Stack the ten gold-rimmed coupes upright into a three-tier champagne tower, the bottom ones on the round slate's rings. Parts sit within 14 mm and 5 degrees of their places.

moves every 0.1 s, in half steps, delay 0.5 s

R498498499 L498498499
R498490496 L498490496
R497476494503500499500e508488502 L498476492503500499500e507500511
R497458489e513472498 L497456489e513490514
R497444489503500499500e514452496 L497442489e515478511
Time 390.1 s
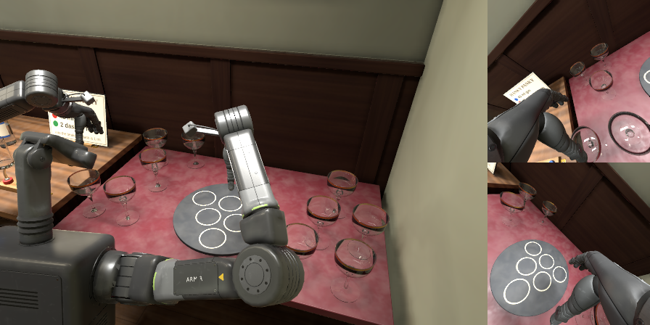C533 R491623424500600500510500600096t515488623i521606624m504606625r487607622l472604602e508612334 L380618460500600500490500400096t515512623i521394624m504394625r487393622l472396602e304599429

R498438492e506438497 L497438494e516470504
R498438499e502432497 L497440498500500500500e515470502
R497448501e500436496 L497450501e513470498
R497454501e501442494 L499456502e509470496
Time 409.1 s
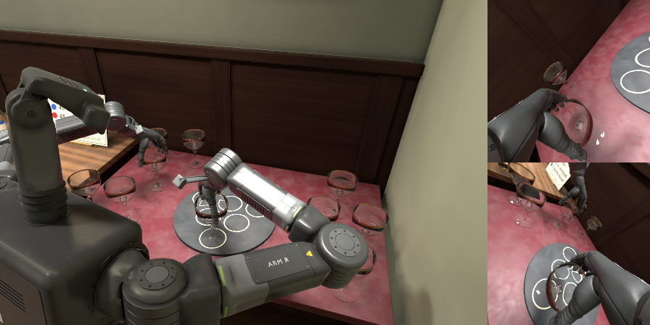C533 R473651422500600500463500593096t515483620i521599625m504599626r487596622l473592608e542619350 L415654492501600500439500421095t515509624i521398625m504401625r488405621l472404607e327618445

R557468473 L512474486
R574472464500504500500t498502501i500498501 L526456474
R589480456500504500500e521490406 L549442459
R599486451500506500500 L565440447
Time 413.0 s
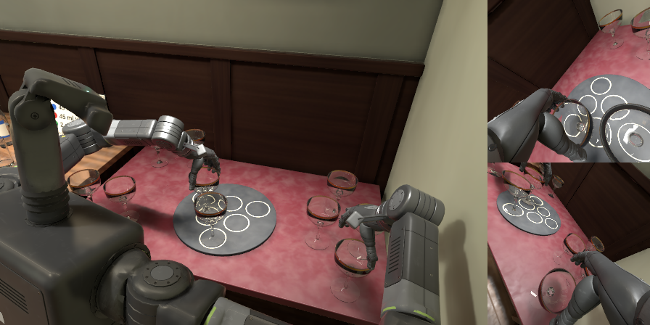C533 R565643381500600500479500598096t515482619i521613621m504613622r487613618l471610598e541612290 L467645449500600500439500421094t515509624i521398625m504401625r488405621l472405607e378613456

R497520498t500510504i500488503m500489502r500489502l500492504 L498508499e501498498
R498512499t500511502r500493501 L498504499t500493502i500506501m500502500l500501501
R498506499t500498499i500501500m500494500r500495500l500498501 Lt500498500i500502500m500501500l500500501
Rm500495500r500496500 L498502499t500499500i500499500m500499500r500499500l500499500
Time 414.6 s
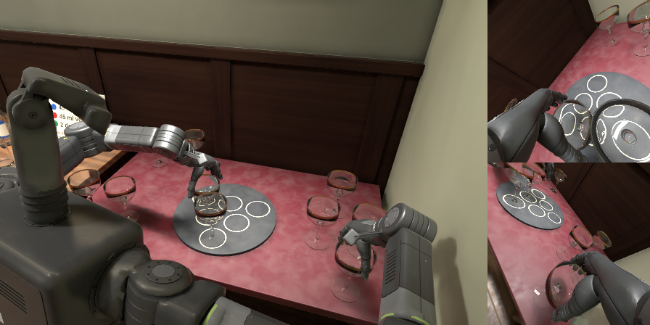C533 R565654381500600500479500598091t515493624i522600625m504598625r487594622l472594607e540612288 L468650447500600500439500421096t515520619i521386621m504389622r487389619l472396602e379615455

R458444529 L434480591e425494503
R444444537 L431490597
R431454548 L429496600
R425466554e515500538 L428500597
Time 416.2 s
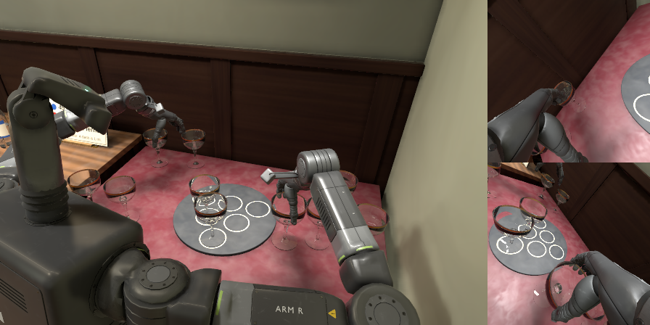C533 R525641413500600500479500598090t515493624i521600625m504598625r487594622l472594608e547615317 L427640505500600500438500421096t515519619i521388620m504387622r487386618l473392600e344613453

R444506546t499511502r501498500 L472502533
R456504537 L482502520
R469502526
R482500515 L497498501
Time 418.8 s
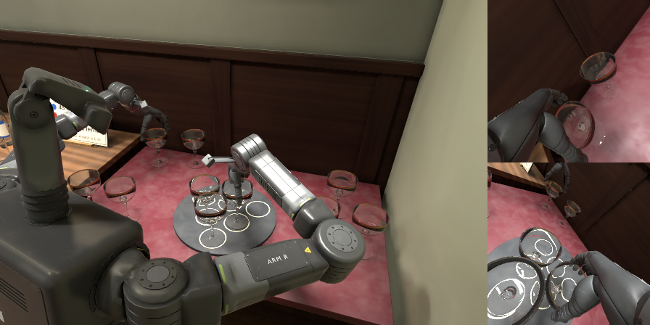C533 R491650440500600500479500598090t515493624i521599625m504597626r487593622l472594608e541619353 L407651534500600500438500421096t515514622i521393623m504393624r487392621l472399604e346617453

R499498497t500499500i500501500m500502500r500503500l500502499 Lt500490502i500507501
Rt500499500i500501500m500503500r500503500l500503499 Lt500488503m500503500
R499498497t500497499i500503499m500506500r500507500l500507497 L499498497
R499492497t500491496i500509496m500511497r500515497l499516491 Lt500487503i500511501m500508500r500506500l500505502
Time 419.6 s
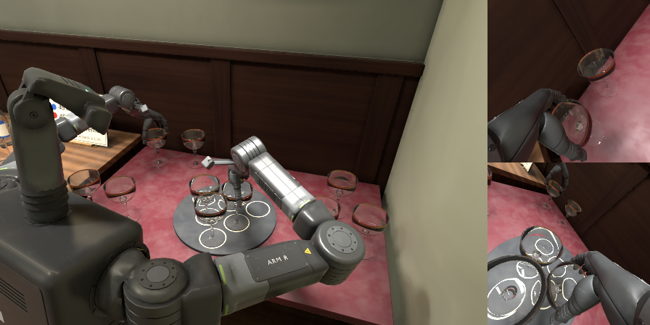C533 R491651440500600500479500598096t515488623i521604624m504601626r487596622l472595607e541620353 L407654534500600500438500421093t515509624i521402625m504402625r488406622l473405607e346618453

R536464489l499504497 L500486496500502500500
R560472484t500501500l500501499 L511472485500506500500
R578478480t498500500 L524454470501510498500
R595484474 L540442449501516498500e496478500
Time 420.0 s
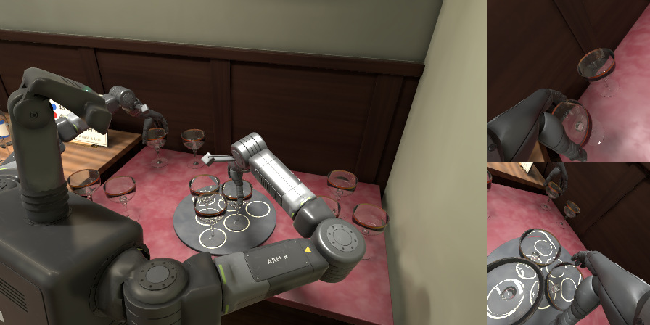C533 R492647440500600500479500598096t515479619i521615619m504613622r487613618l473607601e541619353 L407654534500600500438500421092t515510624i521404625m504403625r487406622l473410609e346618453

R607490469 L552440433500522500500e498480499
R614496466 L566452420500528500500e505484503
R616502467 L577468413500532500500e511494504
R615506469 L584482412500534500500e520498505
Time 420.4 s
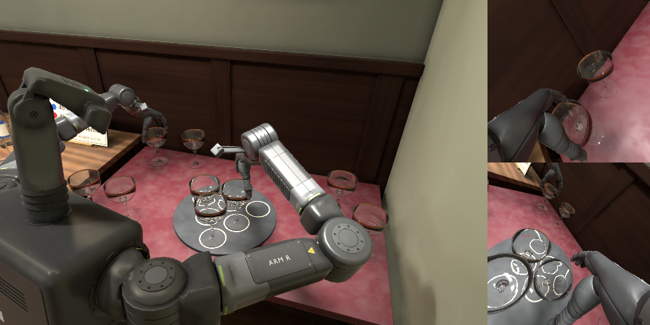C533 R500641438500600500479500598096t516481619i521613620m504613622r488614618l472611598e543615350 L408651532500600500436500423092t515510624i521404625m504403625r487406622l473410609e346618453

R612506469 L589488417500532500500
R606506468 L592496419498532499500
R593510470 L595500423498532499500
R576508476 L596502428500532500500
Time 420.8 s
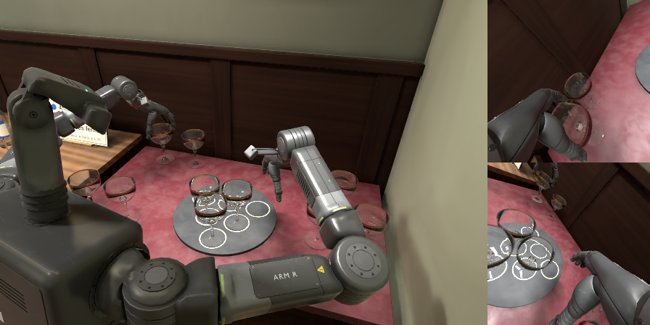C533 R521639432500600501479499598096t515481619i521613620m504613622r488614618l472611598e546615338 L419642519500600500425500434092t515510624i521404625m504403625r487406622l473410609e345614453

R559506485 L598502429500532500500t499487503e567500508
R540506490 L598504429500532500500e570500506
R523502492 L596504428500532500500e574500503
R507500495 L596506428500534500500e579504499
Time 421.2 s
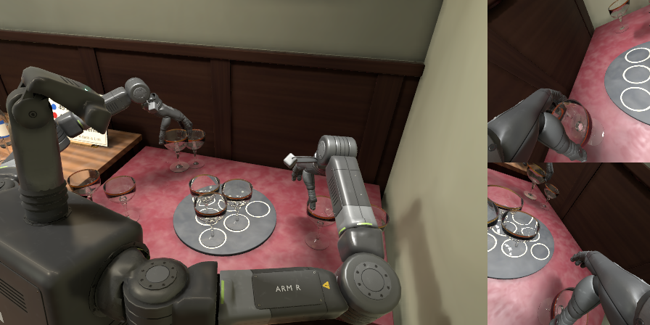C533 R543641427499600500479499598096t515481619i521613620m504613622r488614618l472611598e547616330 L437640503500600500412500452092t515510624i521404625m504403625r487406622l473410609e350614454

L593506429498532499500e581504495
L591506430499532497500e581504491
L584508433501532498500
L569506440501530498500
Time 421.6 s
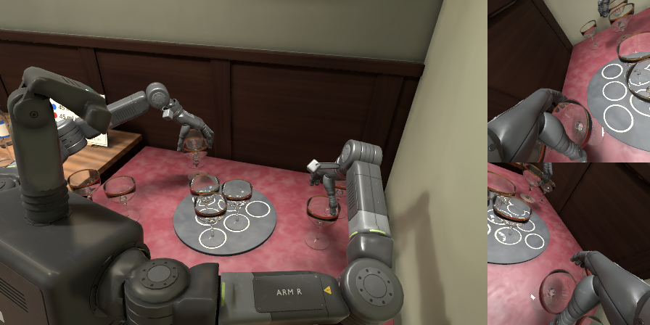C533 R554643424499600501479499598096t515481619i521613620m504613622r488614618l472611598e547617328 L457642489500600500404500472092t515511623i521404625m504403625r487406622l473410609e362615456

L551506451500526500500
L530504467500520500500
R497496501 L517502478500516500500
L506498490
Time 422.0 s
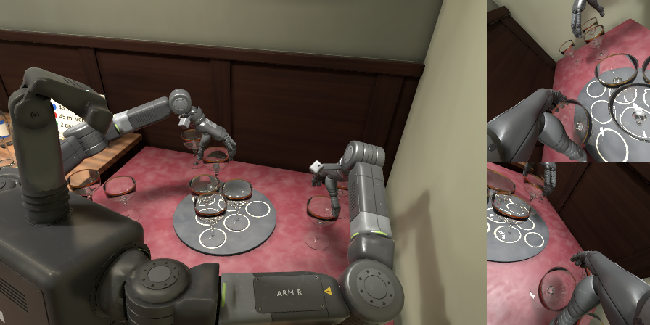C533 R555643424500600500479499598096t515481619i521613620m504613622r488614618l472611598e547617328 L476644476500600500400500495092t515511623i521404625m504403625r487406622l473410609e378616455

hold
hold
hold
hold
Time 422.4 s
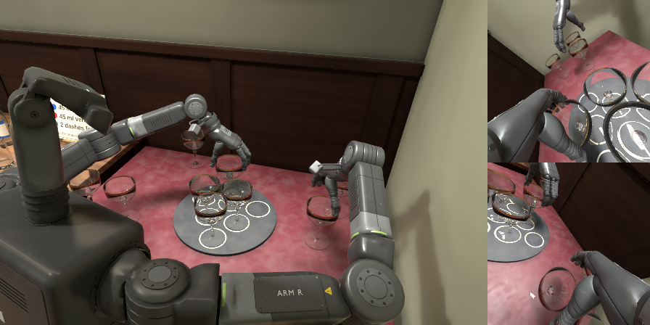C533 R555643424500600500479500598096t515481619i521613620m504613622r488614618l472611598e547617328 L486645467499600500401499512092t515511623i521404625m504403625r487406622l473410609e389617453

hold
R496496500 L496498500
R494496499
L496498500
L496496500
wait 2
R499508502 L496504495
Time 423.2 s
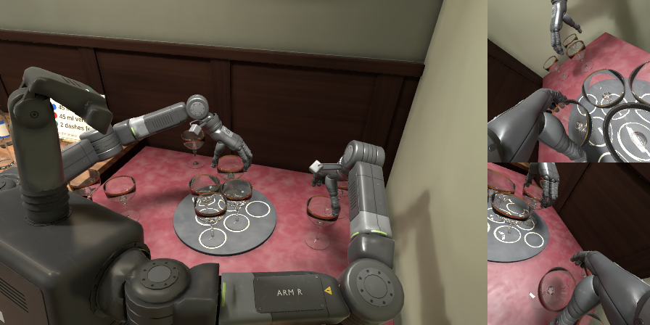C533 R555643424500600500479500598096t515481619i521613620m504613622r488614618l472611598e547617328 L487645466500600500401500514092t515511623i521404625m504403625r487406622l473410609e391617453

R499520502498502499500 L494510490
R500532500 L494516490
R498534499t500504502i500497502m500497502r500497502l500497502 L493516492
R498536499t500510504i500492504m500491503r500491504l500492505 L495514493
R498530499t500512505i500487505m500488503r500488503l500490507 L497510494
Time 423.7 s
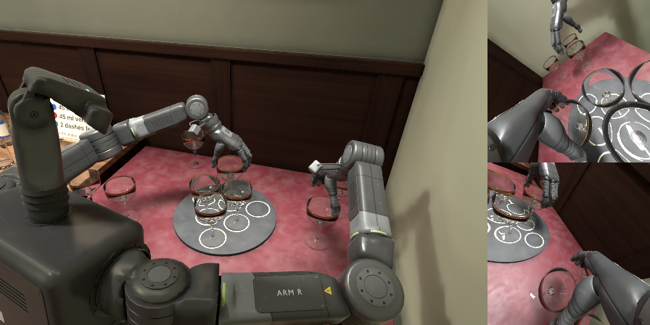C533 R555643424500600500479500598096t515481619i521613620m504613622r488614618l472611598e547617328 L486645466500600500401500514092t515511623i521404625m504403625r487406622l473410609e391617453

R498522499t500510503i500488503m500489502r500488502l500491506 L498506496
R498512499t500508501i500492501r500494500 L497504498t500489503i500505501m501504500
Rt500496498i500499500m500495500r500495500l500498501 Lt500496501i500502500m500501500
Rt500494499m500495500r500495500l500497501 L497500501t500500499i500499500m500499500r500499500
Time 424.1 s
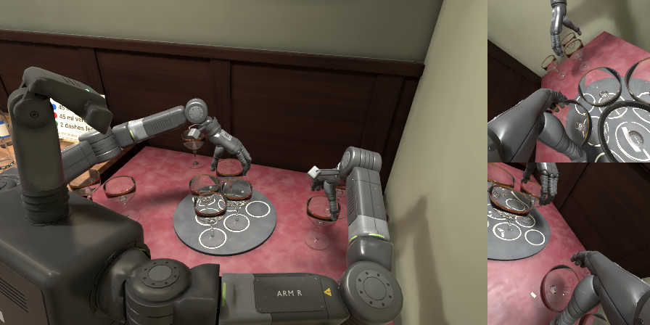C533 R555649424500600500480500598096t515481620i521612621m504612622r488613618l472610598e547619327 L486649465500600500401500514092t515511623i521404625m504403625r487406622l473410609e389619453

R498502499t500501501i500497501m500501500r500495500l500497501 Lt500501499m500499500r500498500l500499499
Rt500513503i500494501m500501500r500496500l500498501 Lt500502499i500498500m500498500r500498500l500498499
Rt500518503i500492501m500499500 L497498498t500503499i500498500m500497500r500497500l500496499
Rt500518502i499490501m500497500 Lt500506497i500494500m500493500r500493500l500493498
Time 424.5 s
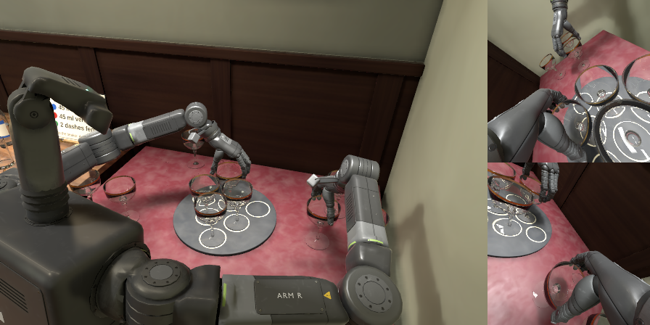C533 R555653424500600500480500598092t515492624i521600625m504599625r488599622l472598606e547620327 L486651464500600500401500514093t515511623i521404625m504403625r487406622l473410609e389620453

Rt500515502i499489502m500496500r500497500 L498492499t500510494i500486495m500487496r500485497l500490495
Ri499490502 L498482499t500507496i500489495r500485496l499484491
Ri499492502 L498466499t500502498i500494496
L495456497t502499501i500496497l500493495
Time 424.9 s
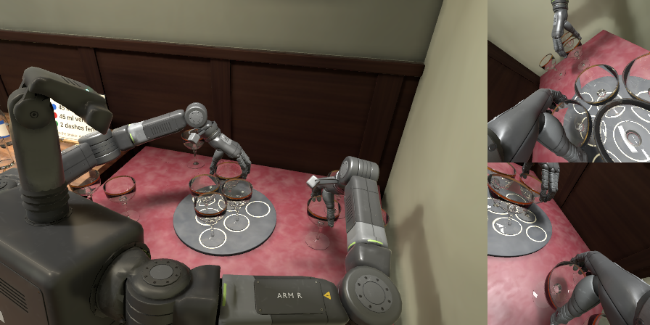C533 R555654424500600500480500598094t515490623i521600625m504598625r488593621l473592608e547621327 L486651464500600500401500514096t515513622i521402625m504401625r487405622l473409608e389620453

R497492501 L481452494t501497502i500497497m500499500e485472505
R495486501t499513502i500490502e501490505 L464454491t500498502l500499499
R485470510 L440462489t501499501i500498498
R471454518 L419472484t499500500
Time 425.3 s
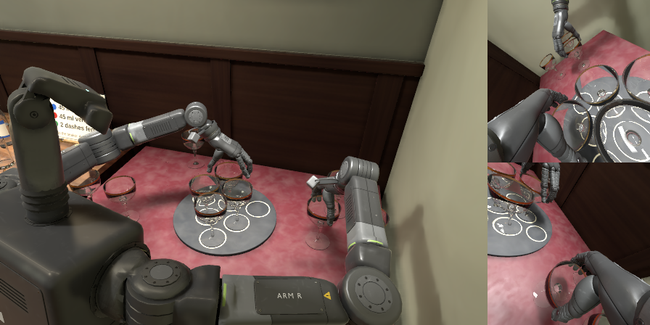C533 R555654424500600500480500598089t515494624i521599625m504598625r487593621l472594608e547621327 L486650464500600500401500514096t515522617i521391623m504389622r487390619l472396603e389620453

R452444535 L401482480
R436444548 L391488477
R420456565 L385494476
R409474570 L382500477
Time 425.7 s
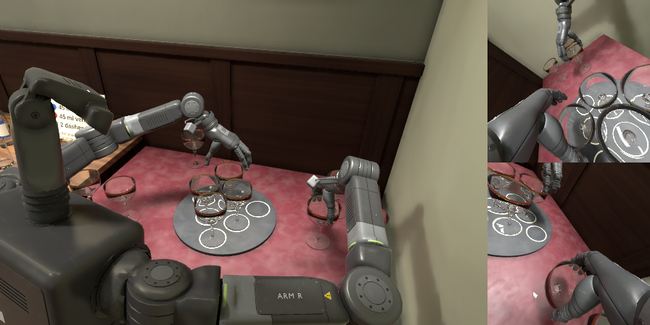C533 R555654424500600499480501598089t515494624i521599625m504598625r487593621l472594608e547620327 L483642463500600500401500514096t516519619i521389621m504387621r487387618l473392600e386615454

R405490575e483492575 L380502476
R405500575e478494575 L379504475e385506476
R407506571e475496573 L379506475e381504467
R412510565e472502569 L379504475e383502459
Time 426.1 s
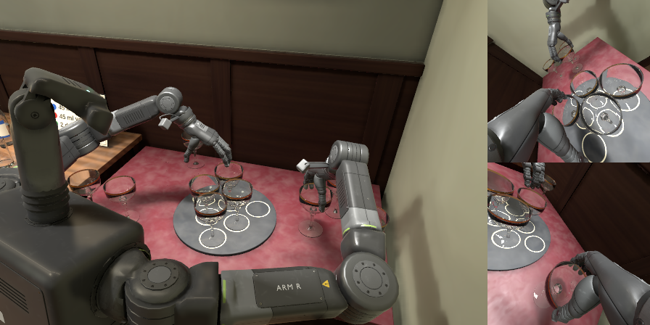C533 R547645430500600500480500598089t515494624i522599625m504597625r487593621l472594608e547617333 L465637460500600501401500514096t515519619i521387620m504387621r487387618l472392600e369616456

R428512553e474504559 L380506476e386502449
R447508541e478504543 L387506477
R466504524e484502528 L395508479
R479504513e490502517 L405508481
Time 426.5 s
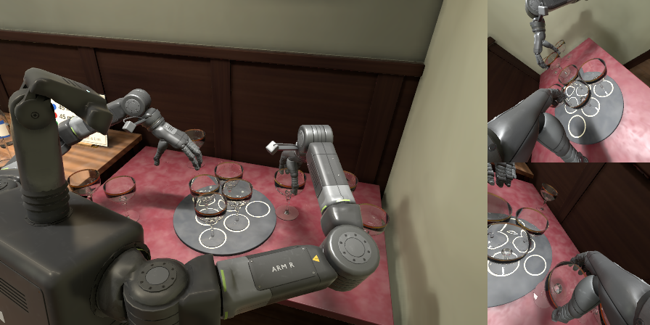C533 R529642445500600499480501598089t515494624i522599625m504597625r487593621l472594607e543615348 L442638455500600501401500514096t515519619i521387620m504387621r487387618l472392600e347618454

L422508483
Rt501512502i498491501 L439510486
R501496498 L462510490
L476508493
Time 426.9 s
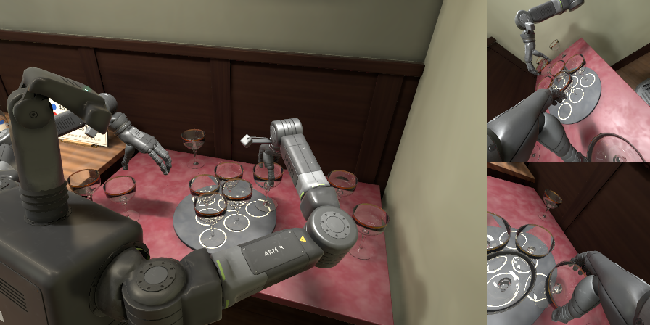C533 R515645456500600499480501598089t515494624i522599625m504597625r487593621l472594607e538615359 L419639450500600501401500514096t515519619i521387620m504387621r487387618l472392600e324618444

hold
hold
hold
Rt499512502i500491502
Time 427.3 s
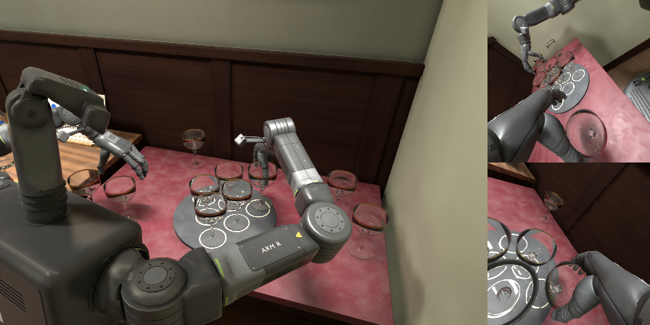C533 R512645458500600499480501598089t515494624i521599625m504597625r487593621l472594607e537616362 L402642447500600500401500514096t515519619i521387620m504387621r487387618l472392600e308616431

hold
R502496497
L502498497
R502498497
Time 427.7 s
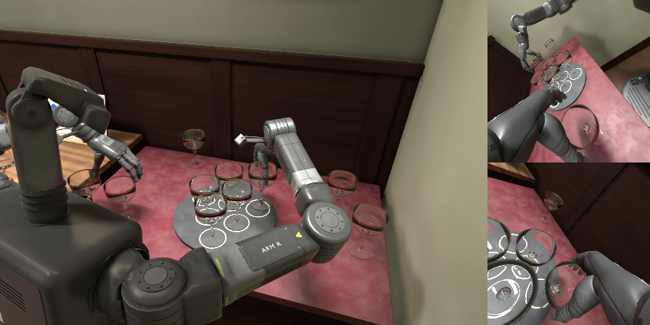C533 R512645458500600500480501598089t515494624i521598625m504597625r487593621l472594607e537616362 L399643447500600500401500514096t515519619i521387620m504387621r487387618l472392600e306615428

hold
hold
R501496498
L501498498
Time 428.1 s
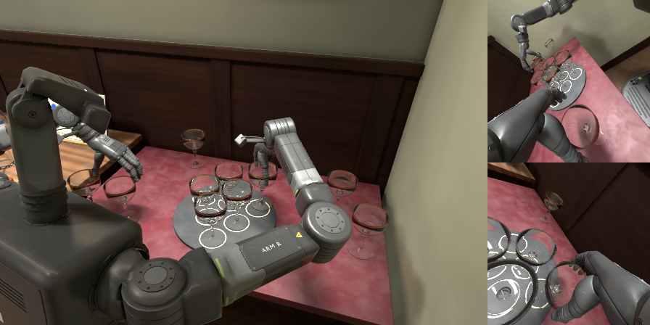C533 R512645458500600500480501598089t515493624i521598625m504597625r487593621l472594607e537616362 L399643447500600500401500514096t515519619i521387620m504387621r487387618l472392600e306615428

R498502496 L501508498
R491510495502498501500 L501520498
R490516494 L499530497
R491518495 L499536497t500496502i500503502m500503502r500502502l500506504
R493514496 L499536497501500498500t500491504i500508504m500508504r500508504l500510506
R495510497 L499530497t500488505i500512505m500512504r500513503l500511506
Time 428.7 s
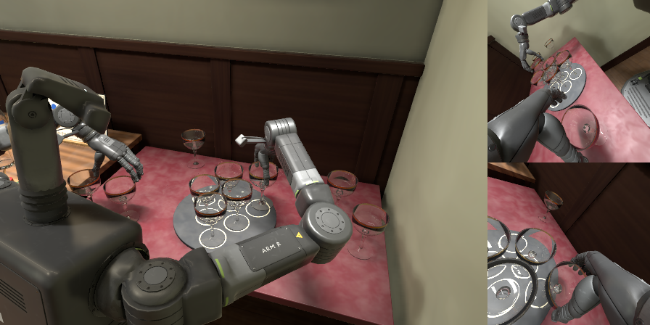C533 R512646458500600500480501598089t515493624i521598625m504597625r487593621l472594607e537616362 L400643447500600500401500514096t515519619i521387620m504387621r487387618l472392600e306615429

R498504496 L499520497t500490503i500512503m500512502r500513502l500504502
R499504497t499509501i499493501m500498500 L502514497t500491501i500508501m500511500r500511500l500504502
R501502498t500503500i500498500m500499500r500499500 Lt500502500i500502501m500498500r500504500l500499500
R501502498t500499500i500501500m500501500r500501500 L501504498t500498501i500503501m500497500
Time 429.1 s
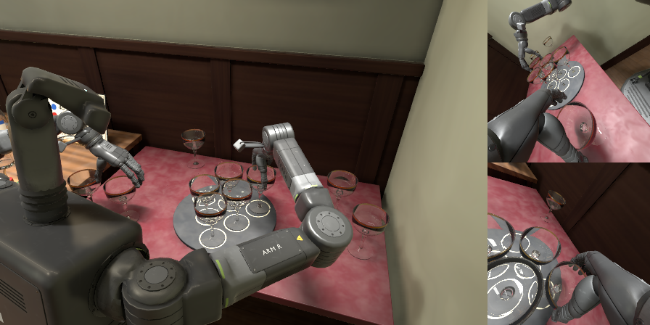C533 R511649458500600500479500598089t515493624i521598625m504597625r487593621l472594607e537618361 L400650447500600500401500514096t515517620i521389621m504388623r487388619l472396602e305616428

Ri500502500m500502500r500502500l500501499 Lt500492503i500506502m500499501l500499500
Rt500498500i500502500m500502500r500502500l500502499 L499500497t500489503m500502500
Rt500499500i500502500m500503500r500503500l500503499
Rt500496499i500503500m500506500r500507500l500507497 Lt501494501i500505501m500499499
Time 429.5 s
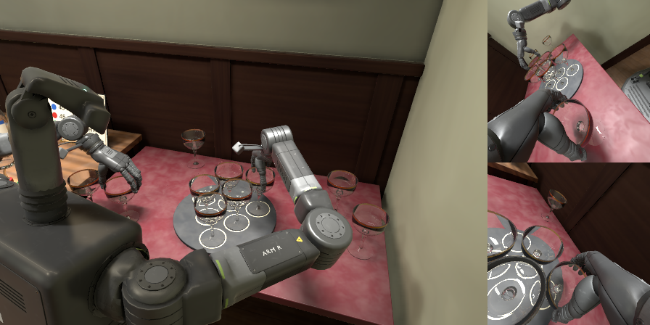C533 R510651458500600500479500598089t514493623i521598625m504597625r487592621l472594607e537619361 L400654446501600500401501514093t515508623i521400625m504401625r487404621l472404606e304616426

R501492498t500491497i500509497m500511498r500516498l499515492 Lt501495501m500499500
R501482498t500490496i500512495m500511497r500516496l500512493
R499466497t500494497i500508496m500507497 Lt501492502i499507501m500505500
R502458497t500499498i500502498l500504497 Lt501488503i499510501r500505500l500504502
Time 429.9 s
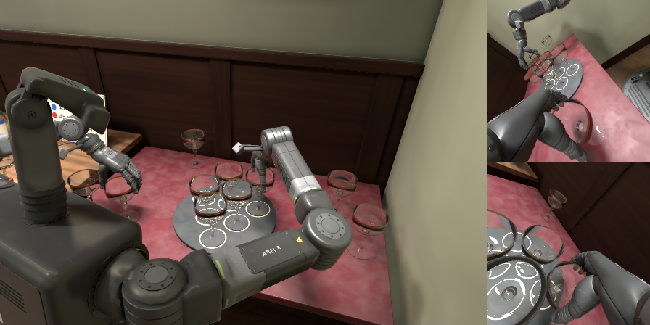C533 R510651458500600500479500598095t515490623i521602624m504599625r487594621l473593608e537619361 L400654447500600500401500514096t515510624i521398625m504400626r487404621l472403606e304616427

R517458498500506500500t501501500i500499500 L499496497t501486503i499510501m500505500
R539464499500510500500 L503488499
R564474500500518500500 L514472503500494500500
R585480500500522500500t499500500 L531456511500486500500
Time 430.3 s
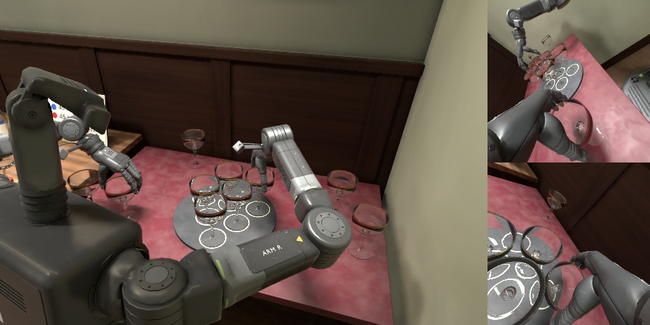C533 R510649458500600500479500598096t515481620i521613621m503611623r487611619l472607600e537618361 L400654447501600500401500514096t515510624i521399625m504399625r487404621l472403606e304616427

R602486498500528500500t499500500e507484488 L553446521500478500500
R616492499500530500500 L572444532500472500500
R619498501501532498500 L590454540500466500500t499487503i500508501r500502500e584504571
R621500502501532498500 L602468547500462500500
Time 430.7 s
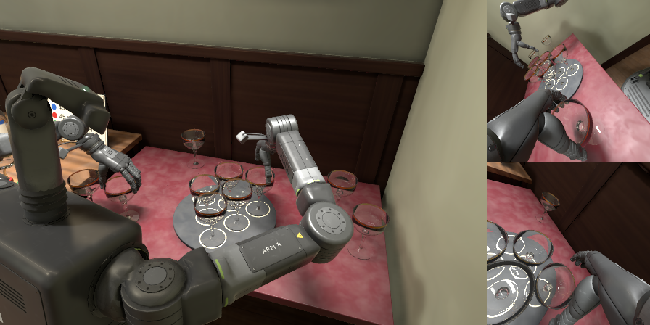C533 R515642458500600500484500599096t516481620i521613620m503613622r487613618l472610598e537615361 L400653447500600500401500514092t516509624i521402625m504402625r487407621l472407608e304617427

R617502500501532498500 L607484547500462500500
R618504498500532500500 L608496548501460498500
R611504499500532500500 L609504546503460499500
R602504498501530498500 L608508548503460499500
